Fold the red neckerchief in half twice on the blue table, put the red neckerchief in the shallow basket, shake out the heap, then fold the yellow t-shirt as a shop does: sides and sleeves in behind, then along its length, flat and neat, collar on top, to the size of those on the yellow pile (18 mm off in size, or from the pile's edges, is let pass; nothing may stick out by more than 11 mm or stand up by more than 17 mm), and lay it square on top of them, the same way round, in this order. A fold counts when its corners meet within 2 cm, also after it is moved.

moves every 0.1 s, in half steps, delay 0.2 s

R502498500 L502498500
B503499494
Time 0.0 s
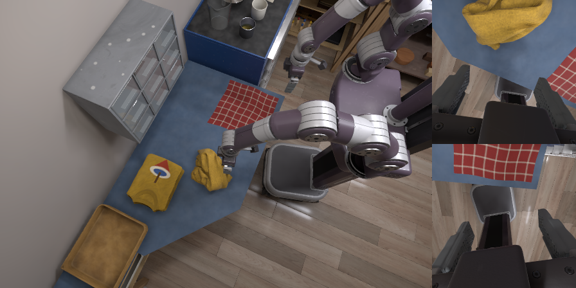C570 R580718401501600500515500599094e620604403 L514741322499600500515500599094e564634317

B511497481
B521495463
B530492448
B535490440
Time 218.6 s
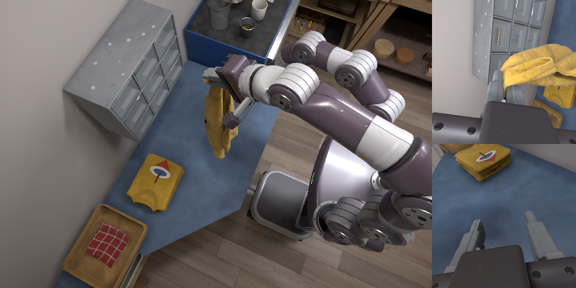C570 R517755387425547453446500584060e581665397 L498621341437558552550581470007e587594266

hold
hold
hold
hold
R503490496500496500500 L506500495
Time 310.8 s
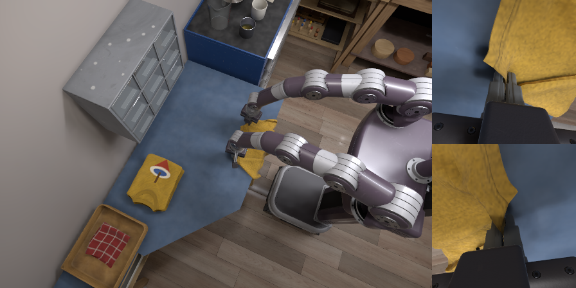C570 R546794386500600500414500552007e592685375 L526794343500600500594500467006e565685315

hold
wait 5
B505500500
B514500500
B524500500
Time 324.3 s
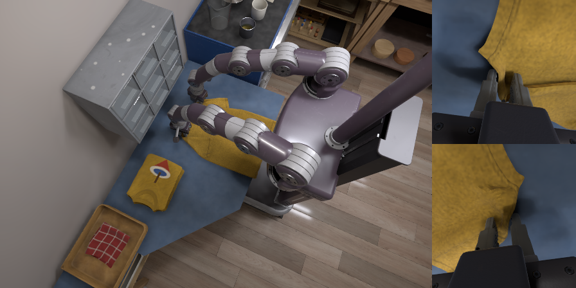C570 R479796418500600500414500552037e528691406 L458796374500600500594500467037e500692344

R493496503 L495498503
L496498502
R500498500
R502496499 L502494499
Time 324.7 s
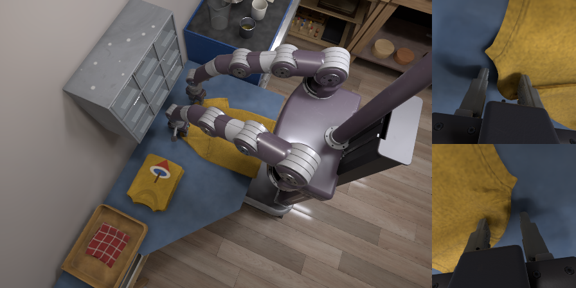C570 R477796418500600500414500552044e529694406 L456796375500600499594500467044e501695344

R502486499501502502500 L502486499
R502474499500504500500 L502474499501498502500
R502458499500506500500 L501460497
R502450499500510500500 L502450499500496500500
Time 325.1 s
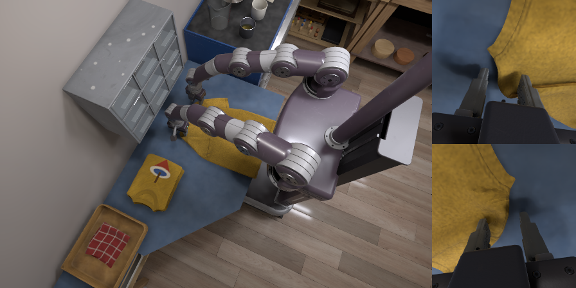C570 R476792419500600500415500553044e528691406 L456792375500600500595500468044e500691344

R502452499500512500500 L502450499
R503460501500512500500 L504458498500496500500
R509470500500514500500 L506470495500494500500
R516478501500518500500 L513480494499494498500
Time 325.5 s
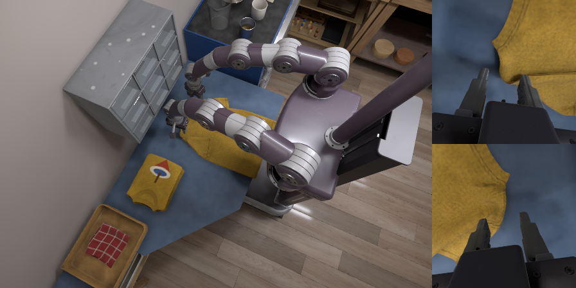C570 R476783419499600500421499561044e527679406 L456783375499600500596501471044e499680345

R528484502499524498500 L523484487499494498500
R538486506499528498500 L534486482500494500500
R550486507500530500500 L541486479500492500500
R556486507500532500500 L546486476500490500500
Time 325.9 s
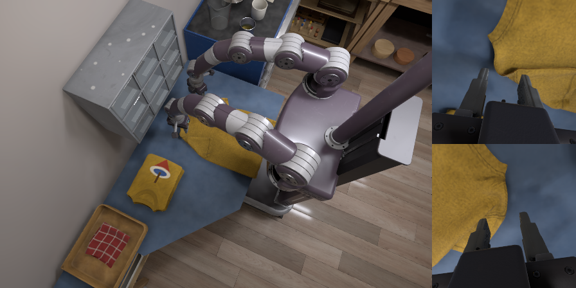C570 R481781420500600500431500573044e527671408 L460780373500600500597500475044e499672345

R562488509500534500500 L550488474500492500500
R566490509500536500500 L553490473500492500500
R567490511499534498500 L555490472499492498500
R564490510499532498500 L553490471499492498500
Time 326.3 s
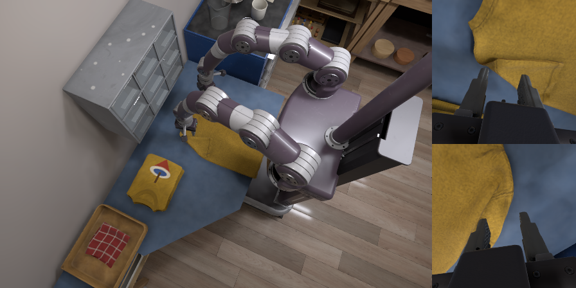C570 R494778422499600500452499588044e531662411 L471778368499600500598501481044e502662345

R562492509500532500500 L551492472499492498500
R557494509500528500503 L546494476500492500503
R547496507499524498500 L539496479500494500500
R537498504499520498500 L532498483499496498500
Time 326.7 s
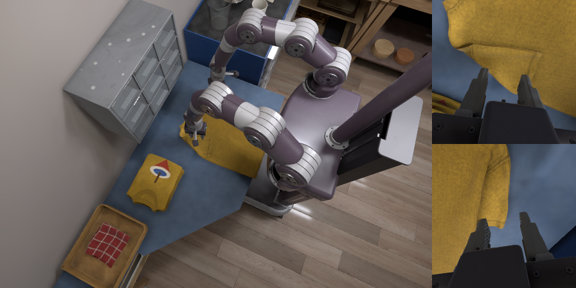C570 R509777425499600500476500597047e534655414 L482777361499600500599501488047e504656344

R523498502 L519498489
hold
R502498499502500499500
L502500499
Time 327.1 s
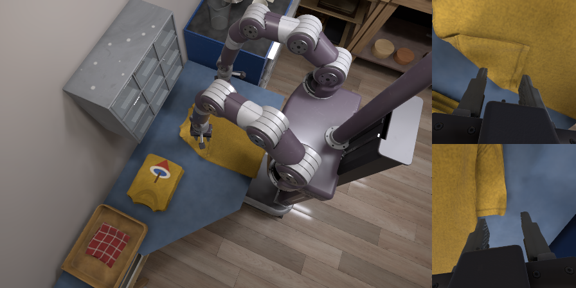C570 R513777425500600500483500598047e536654416 L486777360500600500599500489047e505654344

hold
hold
hold
R502512499497506499497 L504512503501500502497
R502528499496512500500 L507526506
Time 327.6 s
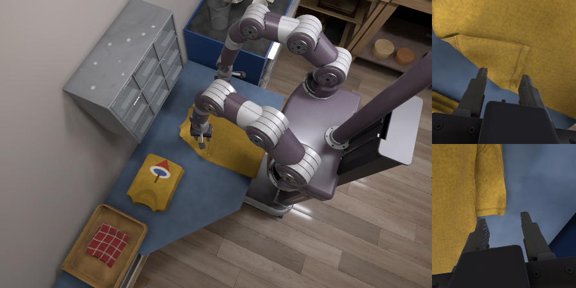C570 R513777425500600500483500599047e536654416 L486777360500600500599500489047e505654344

R501538502494516501500 L511534508
R503540501494518501500 L511536510
R502540499496518500500 L512538507
R502538499496516500500 L510536506
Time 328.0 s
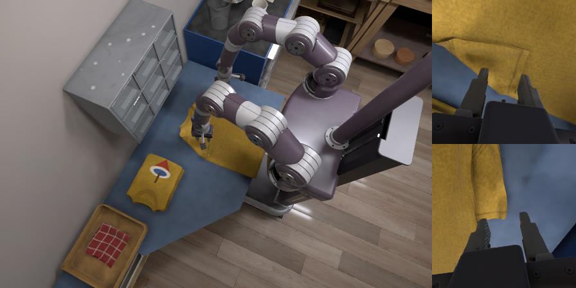C570 R513783426500600497492503600044e535662418 L487783361500600500599500489044e506661347

R502534499496512502497 L507530506501500502497
R503528501498508501500 L506526504501500502497
R502522499 L504520500
R502520499 L502516499
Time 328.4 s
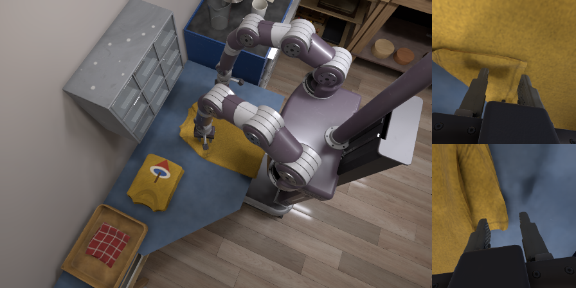C570 R513792426500600493503507600041e535669420 L489790363499600500599501489041e506668349

R499516498 L500514500
R501514497 L502514499
R502512499 L502510499
R502510499 L502508499
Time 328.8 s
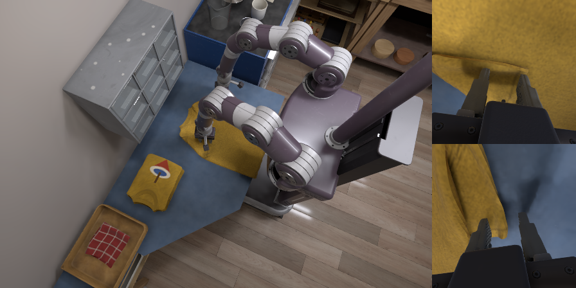C570 R513797426500600493504507600041e535674420 L489795363499600500599501489041e506671349

R502506499 L501506497
R501502497
R501500497 L502500499
L502500499
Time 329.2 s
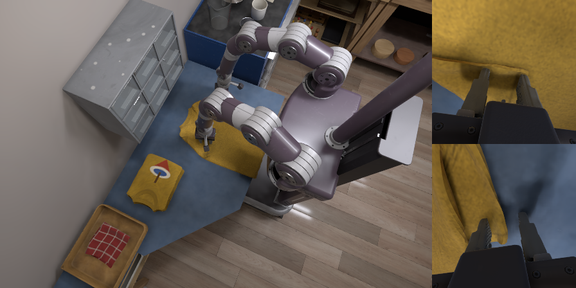C570 R513798426500600493504507600041e535676420 L489797363499600500599501489041e506673349

hold
hold
R500500500 L497500499
L495502498
R501500497 L496502497
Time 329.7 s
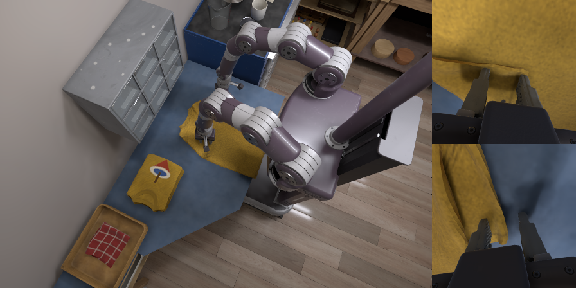C570 R513799426500600493504507600041e535676420 L489797363499600500599501489041e506673349

L497502499
hold
R501500497
hold
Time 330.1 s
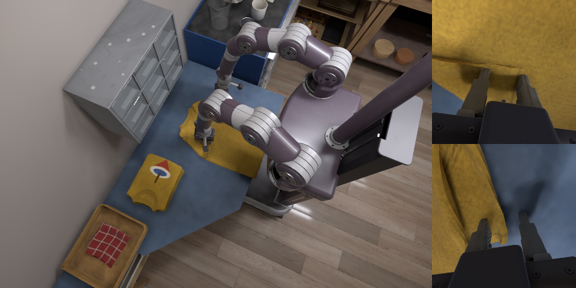C570 R513799426500600494504506600042e535676419 L488797363499600500599501489041e505674349

hold
R501500497498500501497 L501500497500500500496
hold
hold
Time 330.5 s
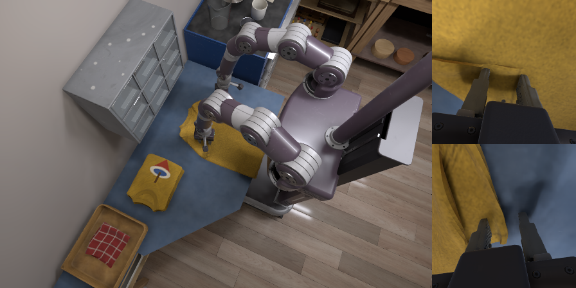C570 R513799426500600494504506600040e535676419 L488797363499600500599501489041e505674349

L502500499
R502500499500500500494 L502500499500500500494
hold
R502500499500500500493 L500500500500500500492
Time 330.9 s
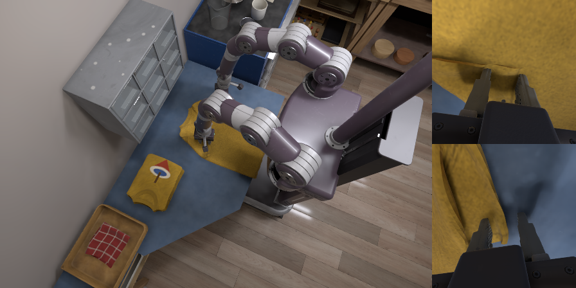C570 R513799425500600493504507600033e535676420 L488798363499600500599501489032e505674349

hold
R502500499503500501493 L502500499500500500493
hold
R502500499503500501490 L501500497500500500493
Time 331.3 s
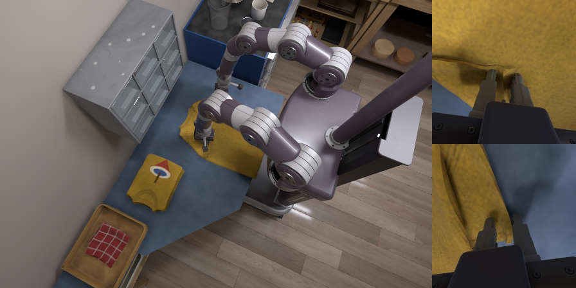C570 R513799425500600493504507600020e535676419 L488798363499600500599501489017e505674349

R500500500502500499491
R502502499502500499497 L502500499500500500497
R502502499503500501500
L502500499500500500495
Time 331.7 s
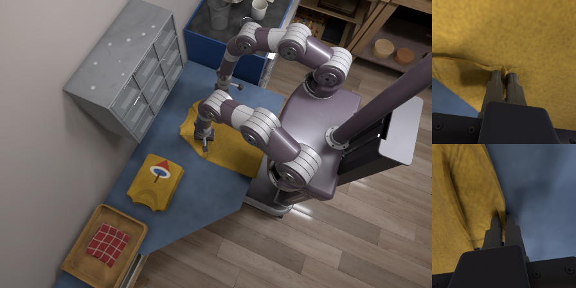C570 R512799426500600495504505600004e534676419 L488798363499600500599501489005e505674349

R502502499502500499500
hold
R502502499502500499500
hold
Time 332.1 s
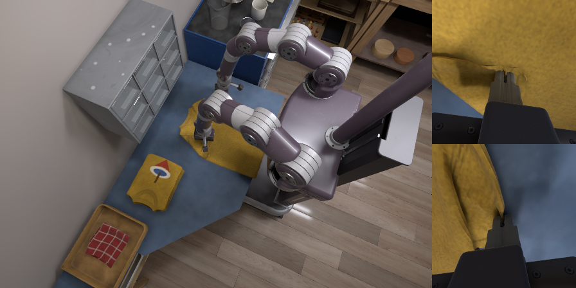C570 R512799425500600496504504600004e534676419 L488798363499600500599501489003e505674349

hold
hold
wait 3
R504496503502498499500 L501492502
R503488505503494501500 L501484502
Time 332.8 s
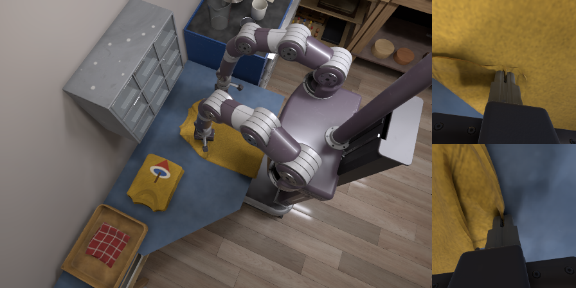C570 R512799425500600497504503600004e534676418 L488798363499600500599501489003e505674349

R504482509503492501500 L502478504
R502476510504490500500 L502476504
R503478507504492500500 L502478504
R501484506503494501500 L502482504
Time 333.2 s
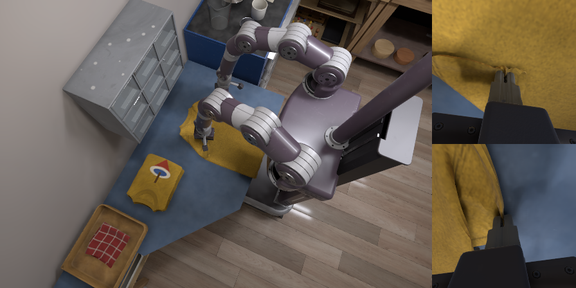C570 R513796427500600498499502600003e534672419 L488794364499600500599501489003e506671349

R502490504502496499500 L501490502
hold
hold
hold
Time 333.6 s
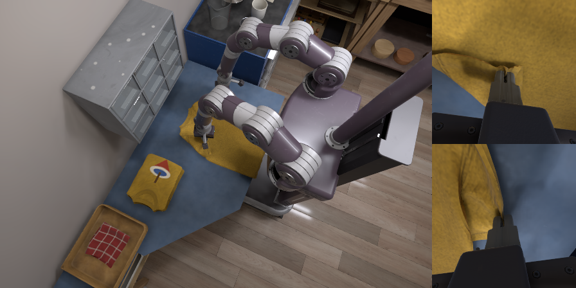C570 R513794428500600500495500600003e534670419 L488792365499600500599501489003e506669349

R501498502500496500500 L501488502500496500500
R499496507500494500500 L500478504500494500500
R498494510500492500500 L500474509500492500500
R498494510500490500500 L499474512500488500500
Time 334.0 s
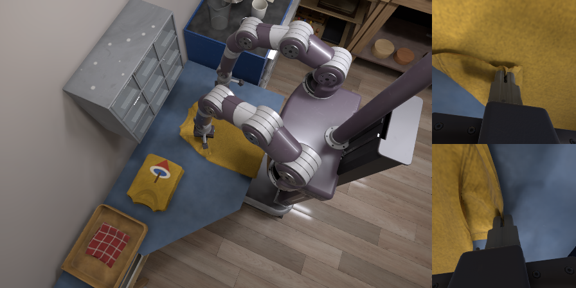C570 R513793429500600500493500600003e535670419 L488790365499600500600501491003e506667349

R498494510500488500500 L497472512500488500500
R499494512500488500500 L499474512500488500500
R499494512500488500500 L500476513500486500500
R497494512501488502500 L499478516499486498500
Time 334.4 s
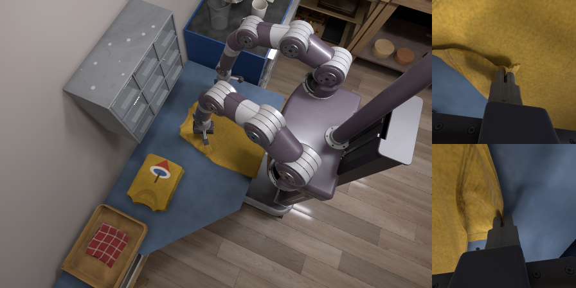C570 R512792431500600500485500599003e535670421 L487785368499600500600501499003e508662350

R497494512501486502500 L500484518499486498500
R497494512502486499500 L500488518500486500500
R497496512502488499500 L499494516502486499500
R496496511500490500500 L498498519502486499500
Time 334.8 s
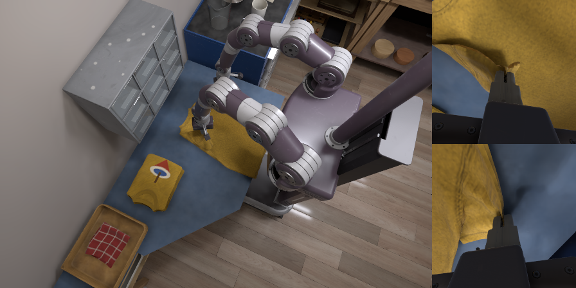C570 R511792434500600500475500597003e536670422 L487781372500600499600500510003e509660352

R498496510500490500500 L499502521500486500500
R498496510500490500500 L498502525501484502500
R497498508500490500500 L499504527501484502500
R497498508500492500500 L500506524500484500500
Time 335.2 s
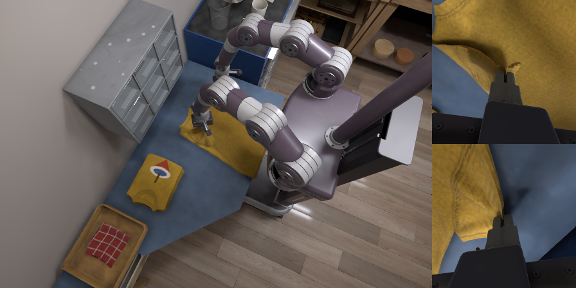C570 R510791437500600500467500595003e536670424 L486781376500600500598500521003e510662353

R497498508500492500500 L499506522500484500500
R496498506501492502500 L499506522502486499500
R496498506501492502500 L499506521503486501500
R496498506502492499500 L501506517501486502500
